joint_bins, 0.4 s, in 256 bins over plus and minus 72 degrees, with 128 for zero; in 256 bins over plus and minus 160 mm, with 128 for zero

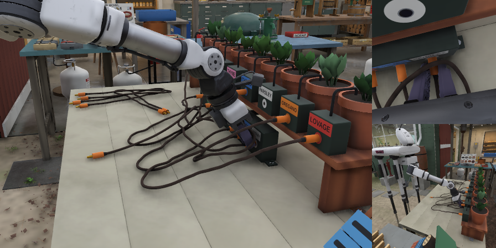R joints 60 108 -115 84 -81 40 24, 888 -223 43, 49 -1 -87, -1 -100 0, 14. Torso joints 586. Base. Camera 545 -944 388, 24 90 -36, 97 -26 0

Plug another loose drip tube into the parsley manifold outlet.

129 129 128 129 128 128 128 63 128 128 128 128
